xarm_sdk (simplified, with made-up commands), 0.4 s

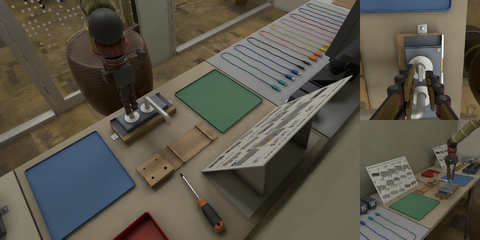R 376 -219 941, 0 0 -100, -98 21 0, 19. Base. Camera 826 -517 1479, -39 50 -77, 80 60 -1
arm.set_servo_cartesian([376.1, -219.1, 940.9, -179.8, -0.1, -102.1])
arm.set_gripper_position(122)
base.move(0.0, 0.0, 0.0)

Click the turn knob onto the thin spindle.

arm.set_servo_cartesian([385.0, -200.9, 1016.7, -180.0, 0.1, -101.9])
arm.set_gripper_position(420)
base.move(-0.1, 0.0, 0.0)
